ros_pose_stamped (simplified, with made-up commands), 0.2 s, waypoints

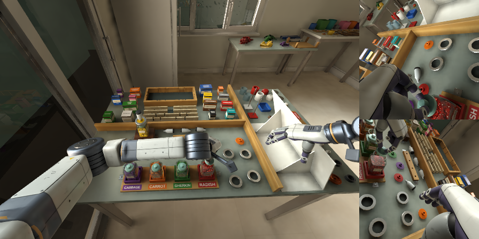R 400 -400 243, 0 0 -100, 71 71 0, 96, tips 15 -12 123, 21 106 124, 4 106 125, -13 107 122, -28 104 102. L 425 -140 159, -1 0 -100, -77 64 1, 2, tips 15 -35 124, 16 -59 125, 7 -45 63, -10 -43 56, -22 -41 51. Base. Camera 130 -4 698, 70 -3 -72, -4 -100 0
right_pose: {position: {x: 0.3999, y: -0.4001, z: 0.2433}, orientation: {x: -0.382, y: -0.924, z: 0.000, w: 0.001}}
right_gripper: {position: 0.0960}
right_thumb: {thumb_x: 0.0150, thumb_y: -0.0121, thumb_z: 0.1231}
right_index: {index_x: 0.0211, index_y: 0.1057, index_z: 0.1242}
right_middle: {middle_x: 0.0040, middle_y: 0.1063, middle_z: 0.1253}
right_ring: {ring_x: -0.0125, ring_y: 0.1067, ring_z: 0.1216}
right_little: {little_x: -0.0281, little_y: 0.1044, little_z: 0.1022}
left_pose: {position: {x: 0.4246, y: -0.1401, z: 0.1588}, orientation: {x: 0.422, y: -0.907, z: -0.003, w: 0.002}}
left_gripper: {position: 0.0018}
left_thumb: {thumb_x: 0.0154, thumb_y: -0.0351, thumb_z: 0.1236}
left_index: {index_x: 0.0164, index_y: -0.0589, index_z: 0.1250}
left_middle: {middle_x: 0.0068, middle_y: -0.0449, middle_z: 0.0630}
left_ring: {ring_x: -0.0101, ring_y: -0.0431, ring_z: 0.0557}
left_little: {little_x: -0.0218, little_y: -0.0414, little_z: 0.0509}
base: {forward: 0.0000, left: 0.0000, turn_left: 0.000}

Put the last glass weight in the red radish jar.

right_pose: {position: {x: 0.4002, y: -0.3998, z: 0.2433}, orientation: {x: -0.382, y: -0.924, z: 0.000, w: 0.001}}
right_thumb: {thumb_x: 0.0149, thumb_y: -0.0120, thumb_z: 0.1231}
right_ring: {ring_x: -0.0126, ring_y: 0.1067, ring_z: 0.1216}
left_pose: {position: {x: 0.4247, y: -0.1392, z: 0.1388}, orientation: {x: 0.422, y: -0.907, z: -0.002, w: 0.002}}
left_gripper: {position: 0.0000}
left_thumb: {thumb_x: 0.0171, thumb_y: -0.0505, thumb_z: 0.1182}
left_index: {index_x: 0.0186, index_y: -0.0436, index_z: 0.1191}
left_middle: {middle_x: 0.0067, middle_y: -0.0449, middle_z: 0.0629}
left_ring: {ring_x: -0.0102, ring_y: -0.0434, ring_z: 0.0555}
left_little: {little_x: -0.0211, little_y: -0.0406, little_z: 0.0516}
base: {forward: 0.0000, left: 0.0001, turn_left: 0.000}
